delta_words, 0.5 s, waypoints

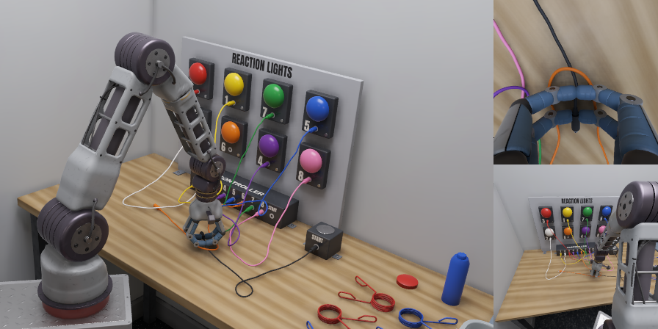R -58 881 1472, 1 100 1, -96 1 -28, 0, tips 18 -5 129, 18 7 129, -18 10 128, -18 -12 129. Base. Camera 893, 3 39 92, 100 -8 0

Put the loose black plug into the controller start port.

R right 55 up 49 near 31 tipnear 1 cw 20 tipleft 6t500519485i500471475m500472478r500529477 B500500500
